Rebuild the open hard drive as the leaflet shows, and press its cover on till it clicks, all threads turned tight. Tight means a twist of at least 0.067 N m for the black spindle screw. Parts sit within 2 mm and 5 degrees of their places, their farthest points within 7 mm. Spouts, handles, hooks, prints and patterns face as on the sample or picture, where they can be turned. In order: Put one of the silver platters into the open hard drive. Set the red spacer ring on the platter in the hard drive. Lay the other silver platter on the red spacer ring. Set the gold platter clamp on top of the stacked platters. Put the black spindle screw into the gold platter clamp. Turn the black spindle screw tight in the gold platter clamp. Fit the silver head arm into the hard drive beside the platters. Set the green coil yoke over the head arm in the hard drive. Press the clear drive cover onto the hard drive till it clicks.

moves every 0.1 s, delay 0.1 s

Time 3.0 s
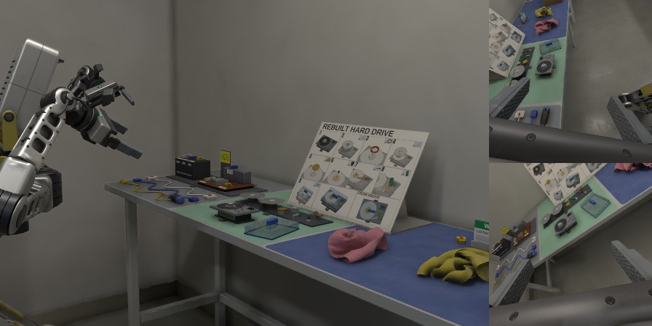C509 R430545602562548561545542421110e381567517 L392534728560553440420539454110e312558750

hold
R500498500 L500498500
R500492500e500492500 L500492500e500492500
R500485500e500485500 L500485500e500485500
R500480500e501480500 L500480500e501480500
R500475500e502476500 L500475500e502477499
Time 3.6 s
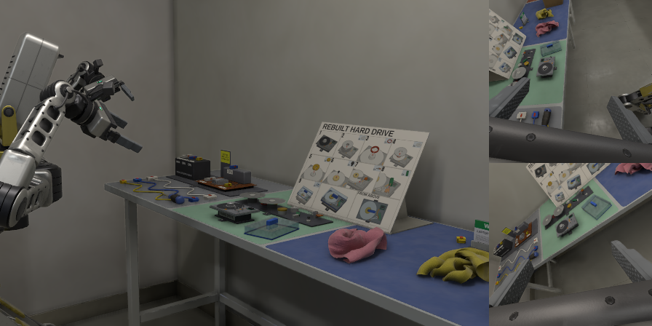C509 R430539602562548561545542421110e382561517 L392527729560553440420539454110e312552750

R500475500e502476500 L500475500e502476499
R500479500e501479500 L500479500e500479500
R500480500e500480500 L500480500e500480500
R500482500e499481500 L500482500e499481500
R500483500e499482500 L500483500e499482500
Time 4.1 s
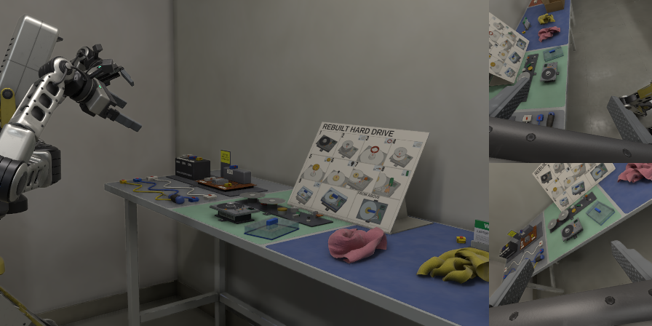C509 R430528602562548561545542421110e382551517 L393516728560553440420539454110e313542750

R500482500e500482500 L500481500e500482500
R500481500e500481500 L500481500e500481500
R500481500e500481500 L500482500e500482500
R500483500e499483500 L500483500e499483500
R500488500e497487499 L500488500e498486501
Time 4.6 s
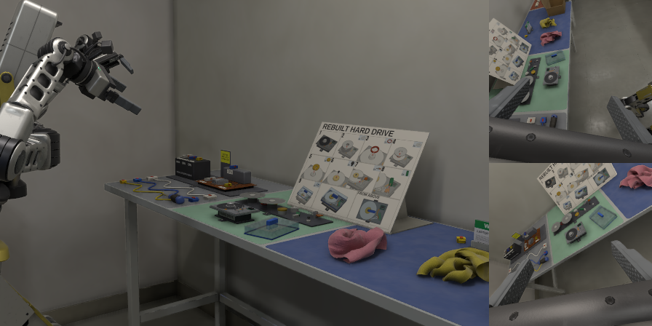C509 R430516602562548561545542421110e382539517 L393505728560553440420539454110e313529750

L500495500e496493501
Le499498501
hold
hold
hold
hold
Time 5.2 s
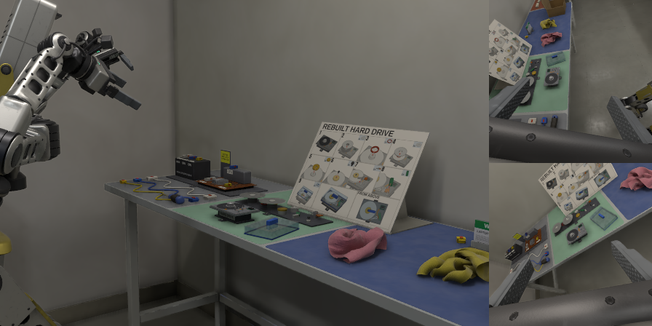C509 R430515602562548561545542421110e381537517 L393504728560553440420539454110e312528750

B506500496
B516500488
B527500480
B537499473
B545498467
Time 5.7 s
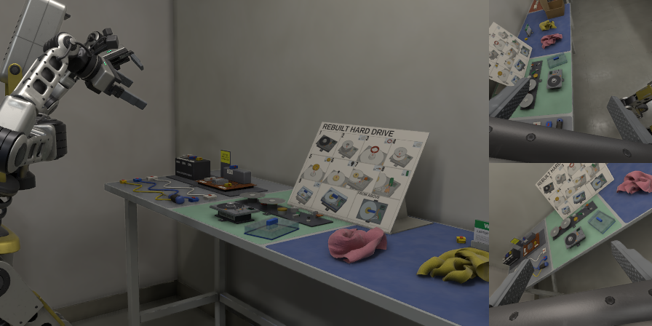C509 R435515603565548559542542419110e382537519 L403504731558553438418540458110e321528754

R501500500 L502500500 B552498461
B558498457
B563498454
B565497452
B564497452
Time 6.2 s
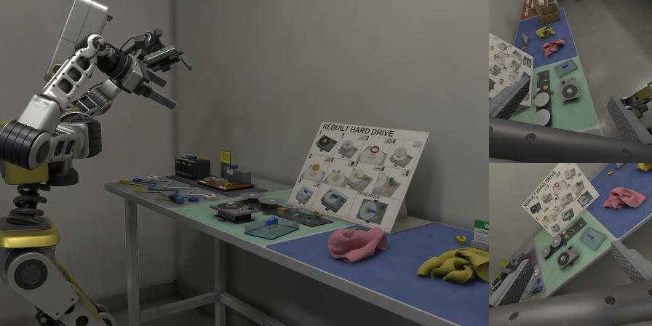C509 R456515604574548547528542414110e390537530 L446504736547553429413539471110e366528771

L500500499 B562497454
R499500499 B559497457
B554498460
B547499465
B538499472
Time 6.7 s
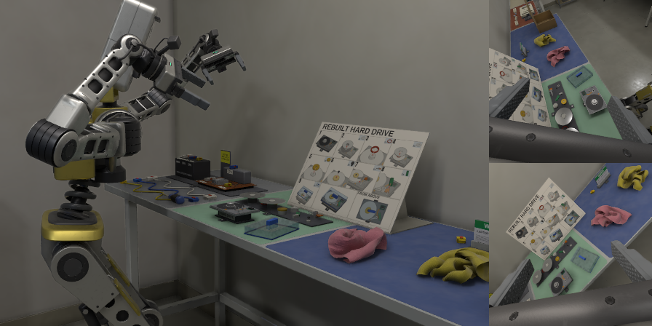C509 R478515602581548534513542410110e400538540 L490504733534553422409539487110e418528782

B528499479
R499500500 B518499486
L498499500 B507500494
L498499501
hold
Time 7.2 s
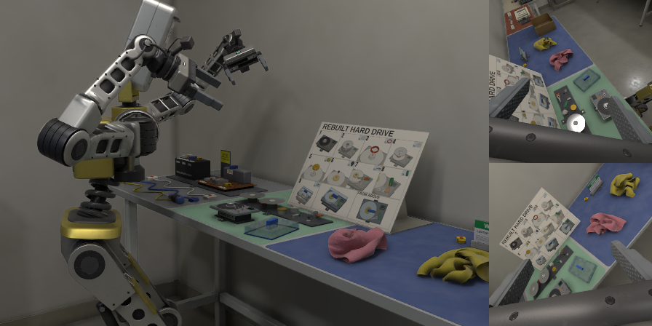C509 R485515600582548530508542410110e405538543 L505504730529553420408539492110e441528784

hold
hold
hold
hold
R508494500502500497492
R517487500505500495500
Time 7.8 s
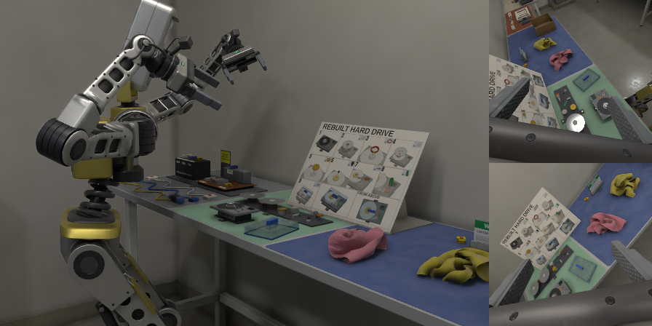C509 R484515600582548530508542410110e405537543 L504504731530553421408539492110e440528784

R523483500507499493500
R528480501508499492500
R534475502509499489500
R540470503510499487500e523492495
R543469504512499486500
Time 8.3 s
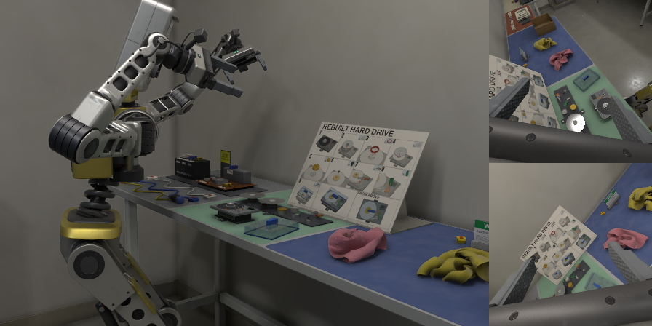C509 R498505601588531536516552416102e413535541 L504504731530553421408539492110e440528784

R543469505512498486500
R544469507511498486500
R545471509511497485500
R545473512511496485500
R544474516511496485500
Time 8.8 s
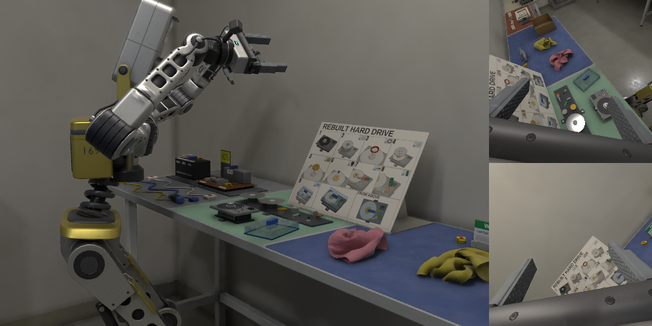C509 R523488604590499544535562429102e434533539 L504504731530553421408539492110e440528784

R544478521509496485500
R543483526508495486500
R539489532506494487500
R534496538503493487500
R528503544500491488500
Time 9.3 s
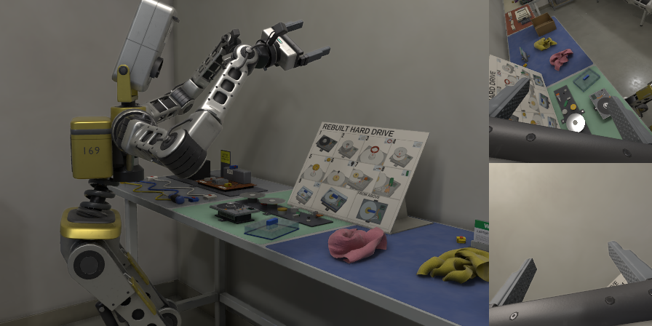C509 R547478617581469550557560444102e470545549 L504504731530553421408539492110e440528784

R523509547498490490500
R516514548497490491500
R510518550495490491500
R505521550494490492500
R502523550494489493500
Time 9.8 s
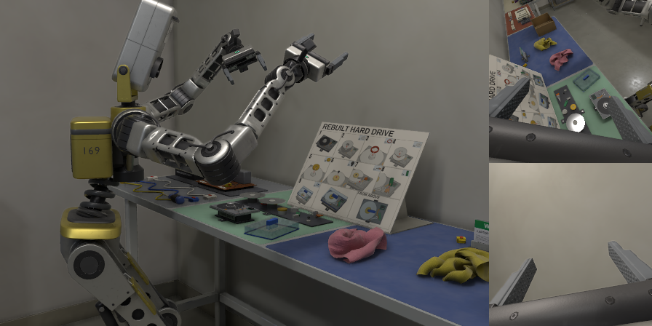C509 R558484643563458565577544455102e486551564 L504504731530553421408539492110e440528784

R499524547493489494500
R497524543493490495500
R494526543492491496500
R492529546491490496500
R489532546490489495500
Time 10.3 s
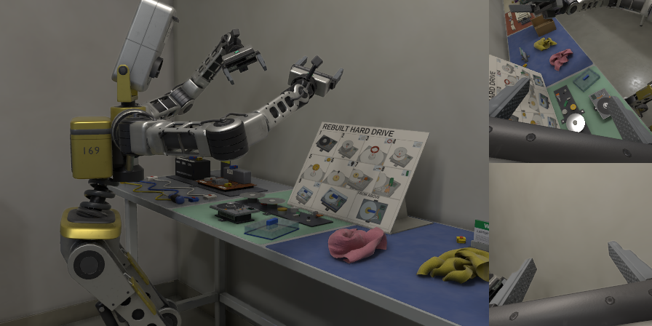C509 R557497670543461581589530466102e491538570 L504504731530553421408539492110e440528784

R487533545489489495500
R485535542488490496500
R484537540487490496500
R482539538486489496500
R481540536486489496500e507484525
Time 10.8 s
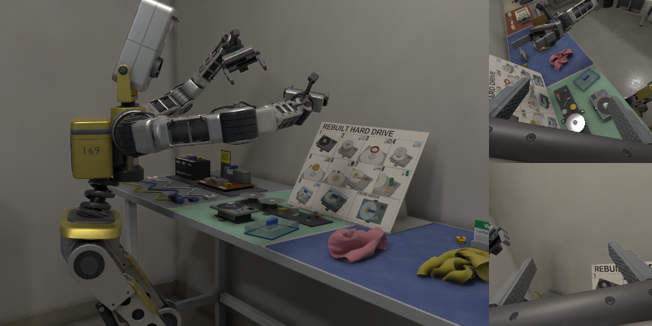C509 R549518696520480596597514483102e498530585 L504504731530553421408539492110e440528784

R480540533486489495500e506484526
R480540531486490495500e506487527
R479541530486490496500
R478542528485490496500
R478541527485490496500
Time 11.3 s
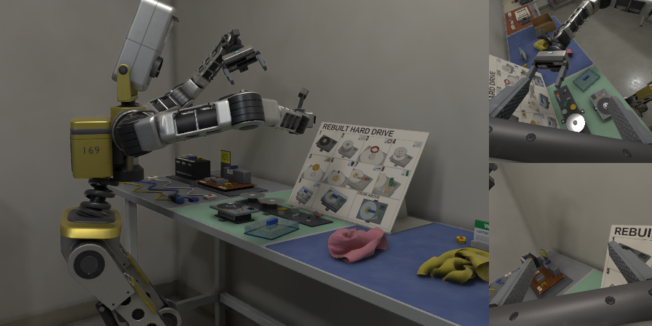C509 R537541714499506600600503501102e502523600 L504504731530553421408539492110e440528784

R479541525485491496500
R478542524485491496500e500492536
R478542523485490496500e497492537
R477541522485490495500e496494539
R477541521485491495500e495497541
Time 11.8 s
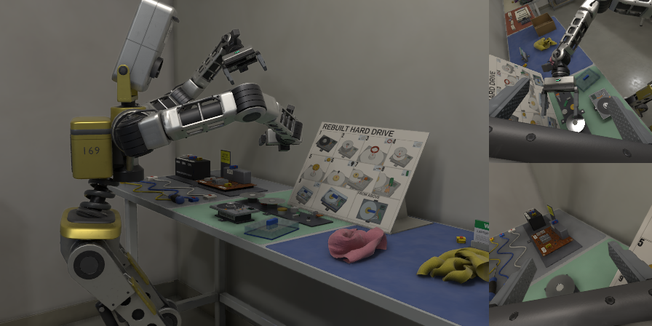C509 R526562726484531593598498518102e502520616 L504504731530553421408539492110e440528784

R478541519485491496500e493501539
R478541518485491496500e494509537
R478540518485492496500e494514533
R479538516486492496500e494518531
R481536514488493496500e493518529
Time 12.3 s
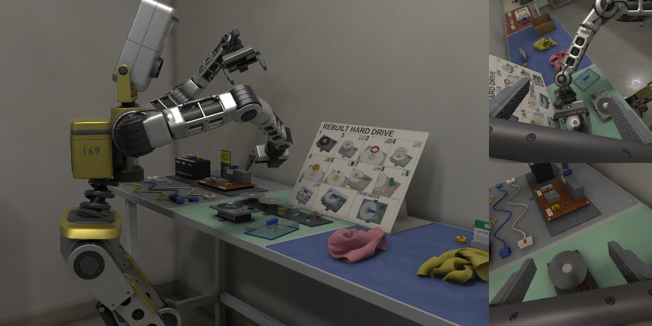C509 R513587738471560574593498537102e498525640 L504504731530553421408539492110e440528784

R483533512489494497500e493520526
R490526508492496498500e496521516
R496519503
R500511500
hold
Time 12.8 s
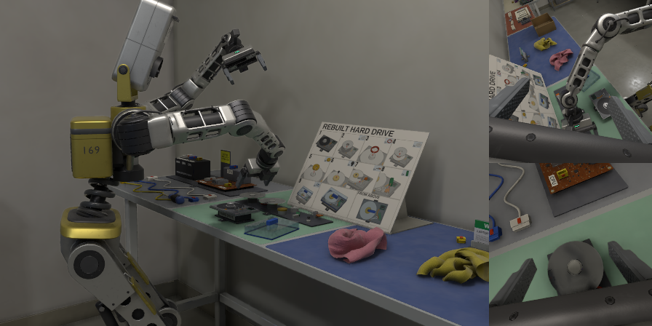C509 R507602742468571563590501544102e496534648 L504504731530553421408539492110e440528784

hold
hold
R500503499
R500507498e502507496
R500509498e503511495
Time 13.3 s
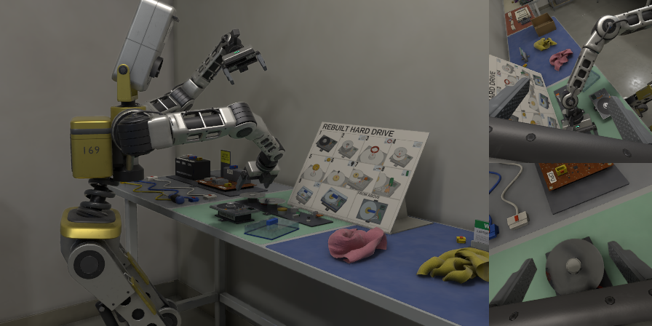C509 R507603742469571563590500544102e496535648 L504504731530553421408539492110e440528784

R500509499
R500508500
R499508501
hold
R501501500
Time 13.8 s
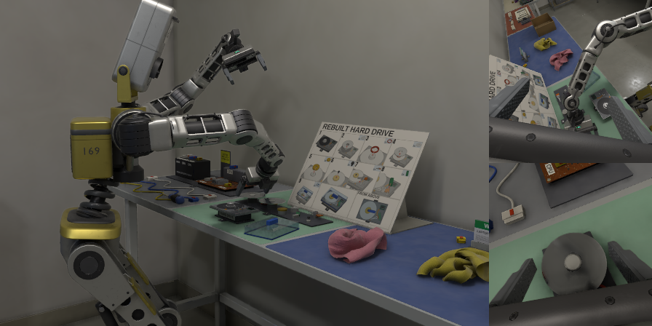C509 R507608742469571563590500544102e497540647 L504504731530553421408539492110e440528784

R501500500500500500497
hold
R500500500500500500497
hold
R500500500500500500497
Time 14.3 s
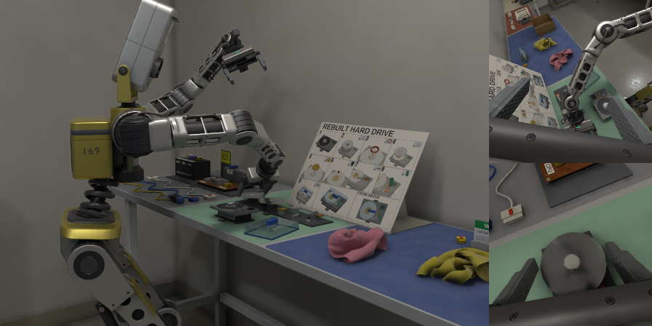C509 R507608742469571563590500544096e497540647 L504504731530553421408539492110e440528784

hold
R500500500500500500497
hold
R500500500500500500497
hold
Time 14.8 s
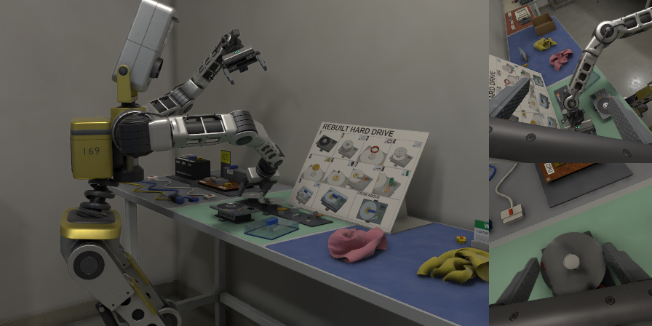C509 R507608742469571563590500544090e497540647 L504504731530553421408539492110e440528784

R500500500500500500497
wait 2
R500494500
R499488498
R497484491500502500500
R494483483500505500500
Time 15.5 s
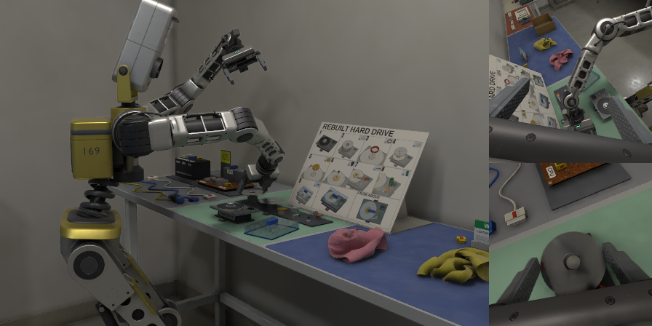C509 R506604740469571563590500543089e498535644 L504504731530553420408539492110e440528784

R490487471500509500500
R486493462500512500500
R484496457500513500500
R483497457500513500500
R483497457500513501500
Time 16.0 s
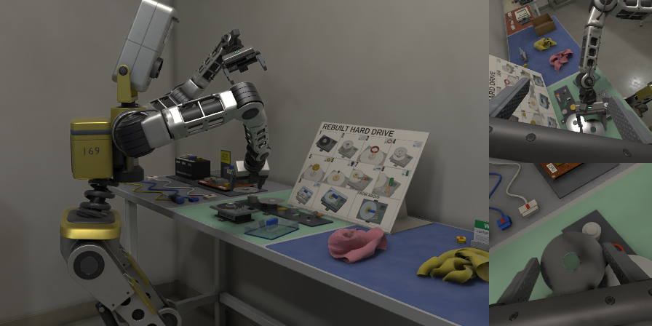C509 R500599722483571568597500524089e500520628 L504504731530553420408539492110e440528784

R483497457500512501500
R483497457500512500500
R484498458499512500500
R486500464499511501500
R489503472500509501500
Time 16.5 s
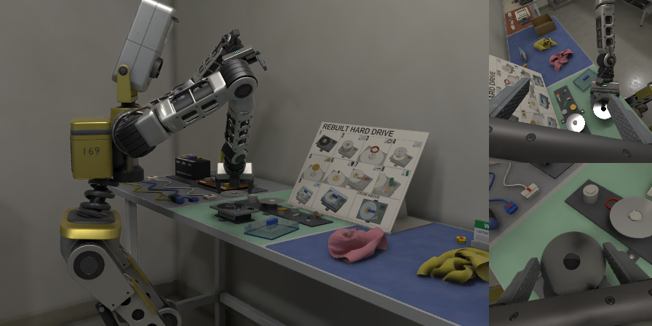C509 R491597697501571571600500498089e495504611 L504504731530553420408539492110e440528784

R494508484
R498511495499501500500
hold
hold
R500500500
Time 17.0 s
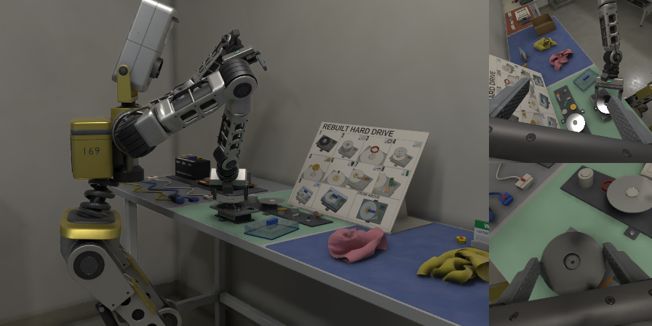C509 R489601693504571570600500494089e495506610 L504504731530553421408539492110e440528784

hold
R500501500
R500502500
R500504500501500500500
R500505500
R500505500
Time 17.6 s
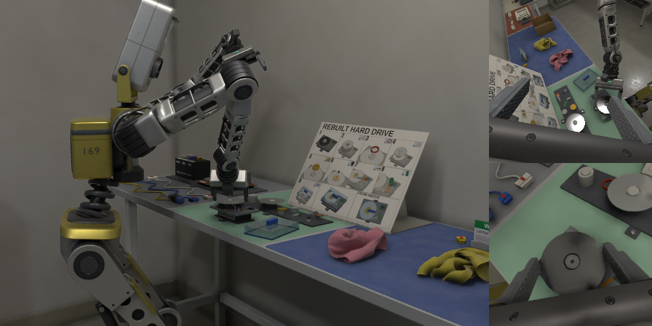C509 R489602693504571571600501494089e496507610 L504504731530553421408539492110e440528784

R500505501
R500506500e504507500
R500506500e504507499
R500505500e503505500
Re501503500
